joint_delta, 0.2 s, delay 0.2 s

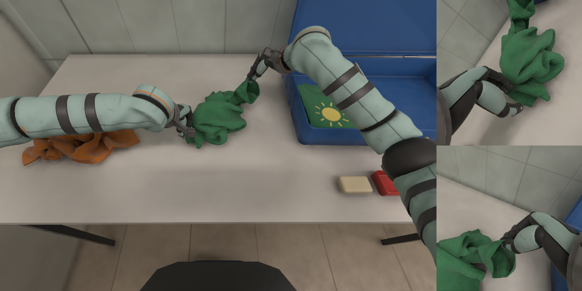R joints 66 39 -33 83 75 -75 73, 670 -96 122, 0 50 -86, 100 0 -1, 0, tips 11 35 104, 18 39 104, 3 38 105. L joints 81 55 -74 114 68 -82 96, 534 94 54, 0 0 -100, -97 23 0, 31, tips 13 -17 104, 18 -62 105, 3 -61 105. Torso joints 173. Base. Head 0 44. Camera 187 0 495, 55 0 -84, 0 -100 0

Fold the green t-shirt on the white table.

R499499500499500501499501t505530483i496480489m501490494 L507461480491512379686501t500501500i500500500m500500500 B500500500
